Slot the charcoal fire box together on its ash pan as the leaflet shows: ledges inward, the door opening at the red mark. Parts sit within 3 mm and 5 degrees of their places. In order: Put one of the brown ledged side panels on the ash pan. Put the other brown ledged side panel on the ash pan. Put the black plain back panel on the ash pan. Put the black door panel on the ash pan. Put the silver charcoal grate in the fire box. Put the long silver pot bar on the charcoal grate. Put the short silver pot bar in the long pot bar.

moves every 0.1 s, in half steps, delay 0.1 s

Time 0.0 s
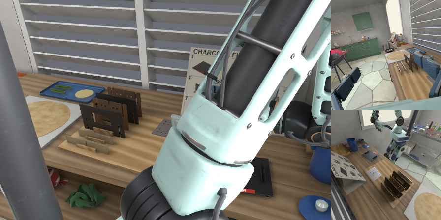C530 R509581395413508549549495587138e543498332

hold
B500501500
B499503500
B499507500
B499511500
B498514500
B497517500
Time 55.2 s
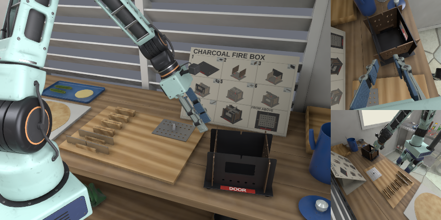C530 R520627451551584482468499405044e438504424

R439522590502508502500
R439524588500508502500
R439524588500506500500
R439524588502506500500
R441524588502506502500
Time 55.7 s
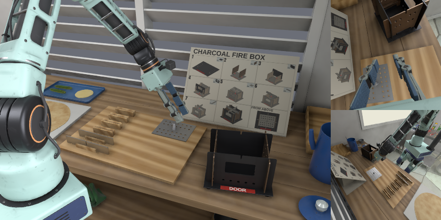C530 R505633473549585479462500408044e432515436

R447530581500506502500
R456536573500506502500
R477538545502504502500
R499532518502502500500
R506520504
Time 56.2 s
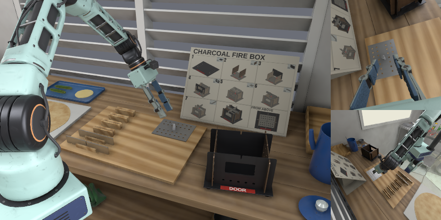C530 R494641490547585477457499410044e431527445

hold
R500500500
hold
R502502500
R512516499
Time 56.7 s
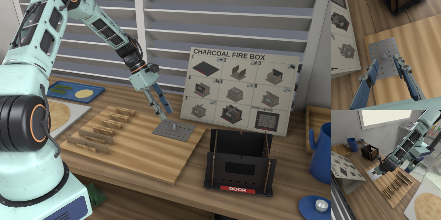C530 R495643490547585477457500410044e431528445

R524532499502498502500
R530544494
R528546492e511528513
R523542491
R518532493
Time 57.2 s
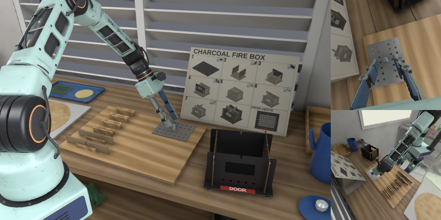C530 R501653489546586478457500410044e435534449

R512516495
R504504500
hold
R500500500500498500460
R500500500500500500460
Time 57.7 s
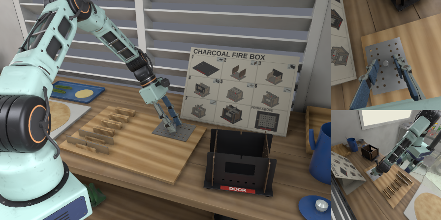C530 R503656488546586479458500409042e436536449

R498500500500500500460
R500500500500500500467
R500500500
hold
R500496500
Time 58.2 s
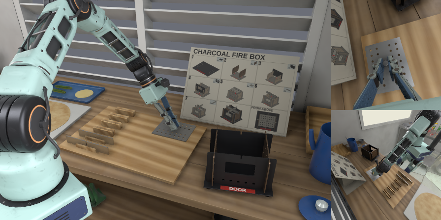C530 R503656488546586479458500409013e436536449

R500476500
R500450500
R504422496
R509406487
R519400475500496500500
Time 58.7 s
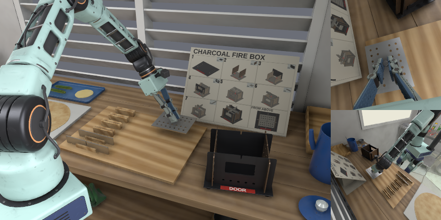C530 R504641487546586479458501409013e436526444

R528406460
R541424447498494500500
R550438435498492500500
R558456424500490500500
R561470420500490498500e515460455
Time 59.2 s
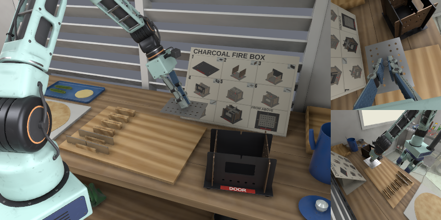C530 R515623472548586483465501406013e439508429

R563480418498492498500e516470463
R563486418498492500500e522474463
R563488416498490500500
R563488416500490500500
R560488424500490500500
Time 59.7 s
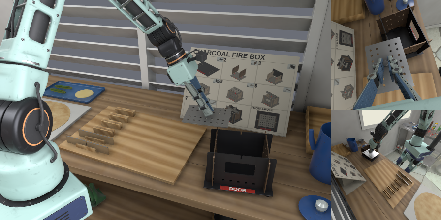C530 R532619450549586487474500403013e446501418

R556488428500492500500
R541492445500494498500
R524494466500496498500
R511494485
R504496494498500500500
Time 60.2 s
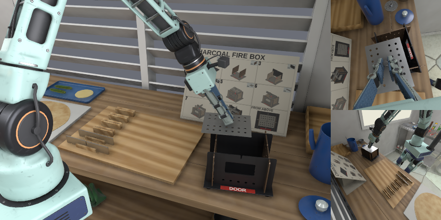C530 R542617437550586490479501402013e451498411

hold
hold
hold
R513502483
R528508466
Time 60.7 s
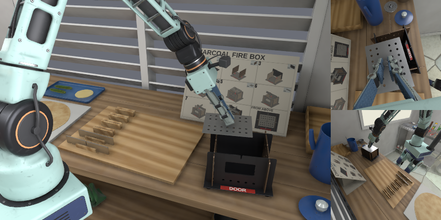C530 R544618435550586489479500402013e451499411

R537514456
R536518458502498500500
R526522470
R513522483
R504522496
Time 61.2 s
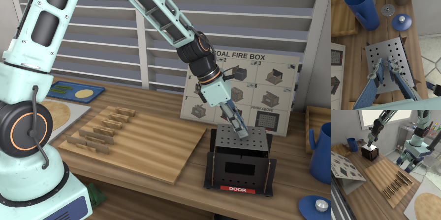C530 R551624427550586491480501402013e458501410

R500522498
R500520500
R498520500
R498526500
R498534500
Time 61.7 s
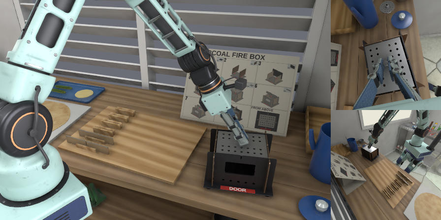C530 R551630427550586490480501402013e460505415

R500540500
R500540500
R500540500
R498538500
R498532500
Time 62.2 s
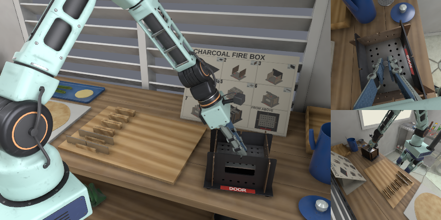C530 R551642427550586490480501402013e463512422

R498526500
R500522500
R500518498
hold
R498500500
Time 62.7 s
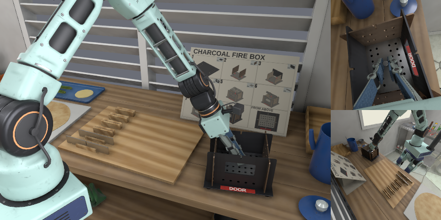C530 R551648427550586490480501402013e464517426

hold
hold
R498498500
R498496500
R498496498
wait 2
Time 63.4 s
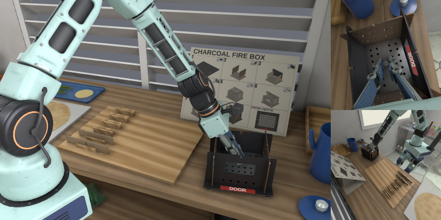C530 R551648427550586490480501402013e464516426

R500500500
hold
hold
R500502500500500500517
hold
hold
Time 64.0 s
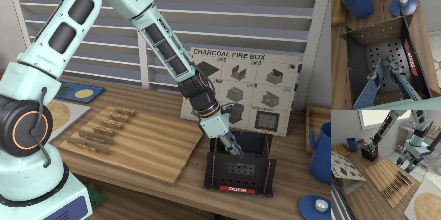C530 R551648427550586490480501402021e464517426

hold
R498496498
R498478498
R500454500
R500426500
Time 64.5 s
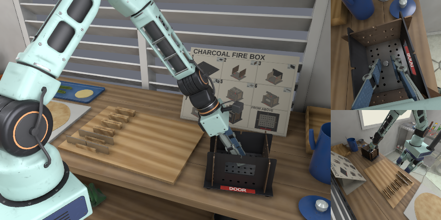C530 R551643426550586490480501402030e463513423

R498408500e474440441
R488402503500502504500
R470414508502502508500
R443452515505504516500
R413492523507504524500
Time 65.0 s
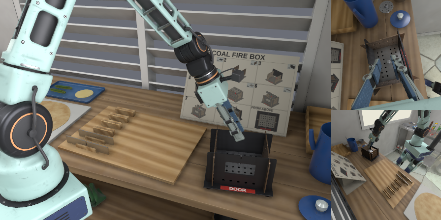C530 R544621428545589492478502402030e456498406

R399516526508506528500
R395522526510506529500
R395522526510506529500
R396522528510506529500
R394524529510506529500
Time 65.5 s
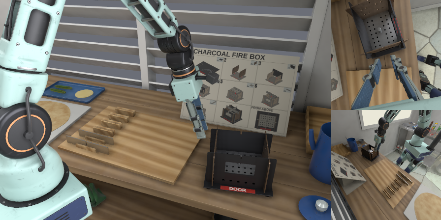C530 R517625435522598498473504404030e454494399

R395522526510506531500
R395522526510504531500
R397522526510506531500
R398522528510506529500
R396522528510506531500e512504501
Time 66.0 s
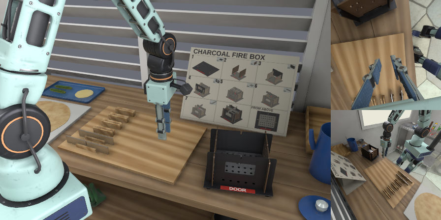C530 R489631442496600506467504406030e455493396

R396520528510506531500e514506503
R393522527510506531500e522510503
R395522526512506529500e528512502
R395520526512506529500
R399520526510506529500
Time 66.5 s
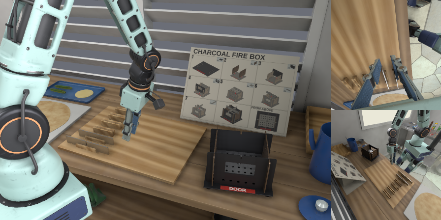C530 R461636449470594516461503408030e460496397

R400520528510506529500
R401520526510506527500
R411516523510504525500
R433512516507504520500
R457508513505504514500
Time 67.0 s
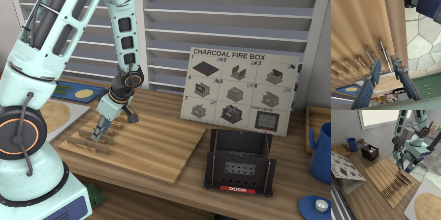C530 R437640456451584524457501410030e472503399

R476506505
hold
hold
R500500500
R498502502
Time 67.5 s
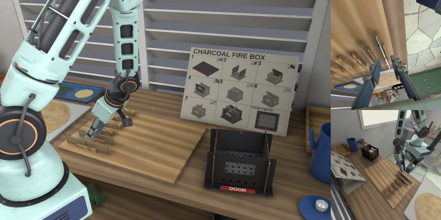C530 R434641457449582525456500410030e475505400

R492516508
R485532517500498502500
R477542519
R475542516
R477536511e518536527
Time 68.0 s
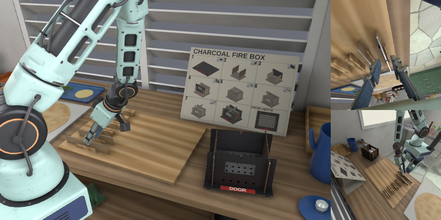C530 R430649460448582524457500410030e480514406

R481528509e513528521
R490516505e509516511
hold
hold
R500500500500500500470
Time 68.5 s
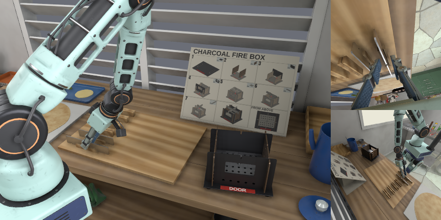C530 R427653461448582525457500410030e482518409

hold
hold
hold
hold
hold
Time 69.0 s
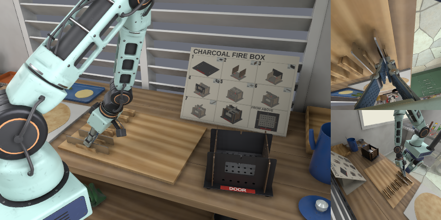C530 R427653461448582525457500410002e482518409

R500496500
R500476500
R502450500
R510424503500506500500
R522414507500514500500
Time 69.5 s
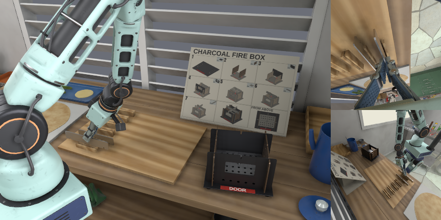C530 R428643462449582526455500411002e475508405

R543432511500526500500
R555458513500532502500
R563476516500536502500e496484466
R563482518500538502500e496488472
R563484514502538500500e496490472
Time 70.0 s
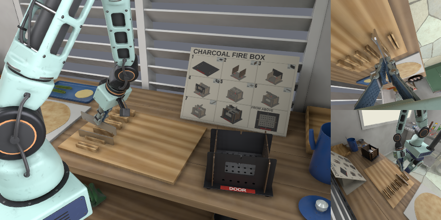C530 R443632465458582539431499428002e469499393

R563484512502536500500
R567484508500536500500
R567484508500538500500
R564484504500536500500
R566484502500536500500
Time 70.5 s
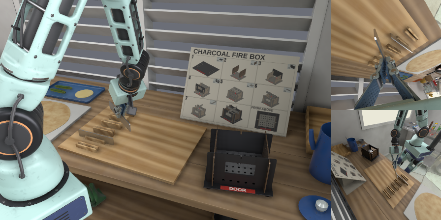C530 R462627468476582552409500459002e467496386

R568484500500536500500
R568484496500538500500
R568482492500538498500
R561482488498536500500
R559484484496536500500
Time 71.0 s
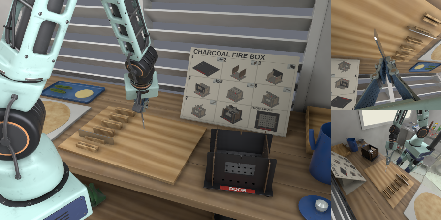C530 R478623466493582557401499489002e463493381

R557484481496536500500
R553484477494536500500
R548484471492536502500
R544484469490536503500
R542484465488536503500
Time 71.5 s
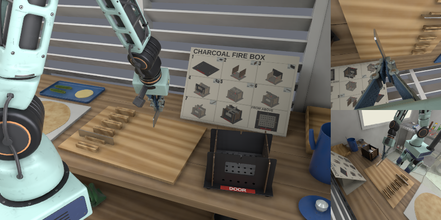C530 R492619459510586551403498523002e453489381

R540484462488536503500
R538484460490536503500
R540486462490536503500
R542486463492536502500
R542486465494538500500
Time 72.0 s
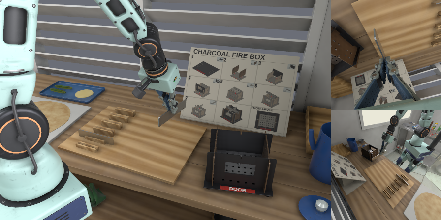C530 R503615449523590537416499554002e443486384

R540484466496538500500
R542484469498538498500
R544484471500538496500
R542486473502538496500
R542484473504538496500
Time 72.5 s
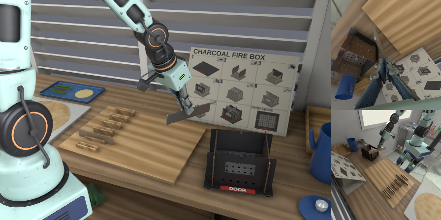C530 R515610441535590527439500579002e439486386

R545484475504538494500
R547484479502536494500
R547484481502536494500
R549484479502538494500e483512547
R549484481502538492500
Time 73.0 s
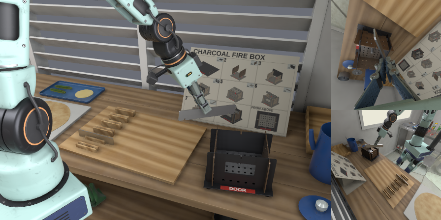C530 R528606434548587513473500596002e435488394

R549484485502536492500
R551486483500536492500
R551488483500536492500
R551500487501536490500
R549518487501534490500
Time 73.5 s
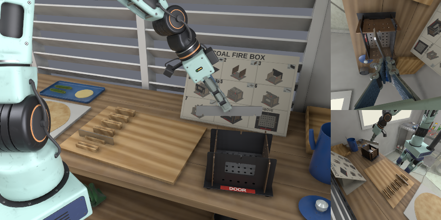C530 R542604430555583496507500600002e434494411

R541548487500528492500
R529570490500522496500
R516564495500512496500
R504544498
R498520500
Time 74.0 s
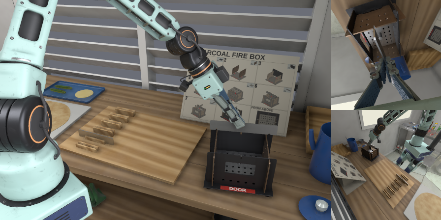C530 R548618428557581488521500598002e439507427

R498506498
hold
hold
R500514496500502502500
R502526492
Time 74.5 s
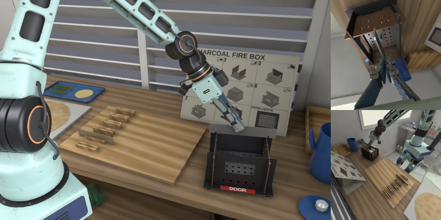C530 R548621427556582487522500598002e441507427

R502526494
R500520498498500500500
R498518500
R500516500
R500516498
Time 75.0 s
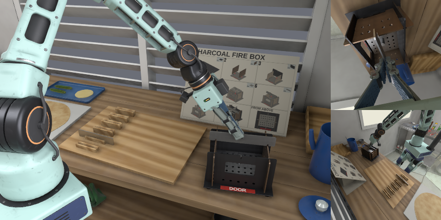C530 R548626427556582486522501598002e443510430

R500516500
R498516500
R500514500
R500508500
hold
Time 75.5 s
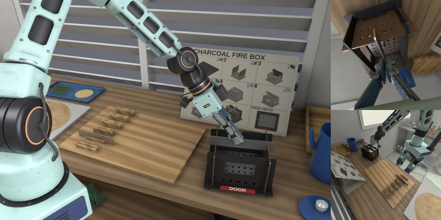C530 R548629427556581487522501598002e444512432

hold
hold
R500500500500500500500
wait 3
R500500500500500500524
hold
hold
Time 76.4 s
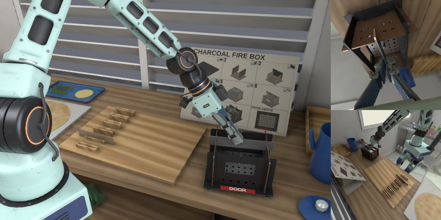C530 R548629427556581487522501598020e444512431

hold
hold
hold
R500492500
R500474500
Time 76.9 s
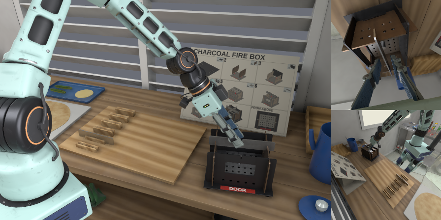C530 R548629427556581487522501598030e444512431

R492452502502500504500
R471436512505502510500
R447442521505504518500
R420476533507504524500
R406508536510506527500
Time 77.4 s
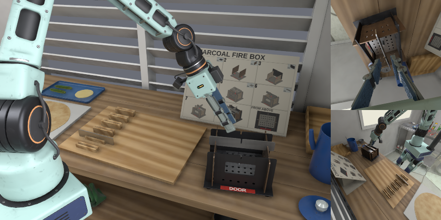C530 R537616431546588490524499597030e437501421

R402524538510506531500
R402526540510506533500
R400528540512506533500
R398528540512506533500
R400526538512506533500
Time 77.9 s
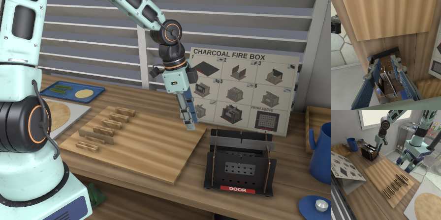C530 R511623442519598497530497595030e437497415

R400526540512506533500
R398528540512506533500
R400526540512506533500
R400526538512506533500
R400526538512506533500
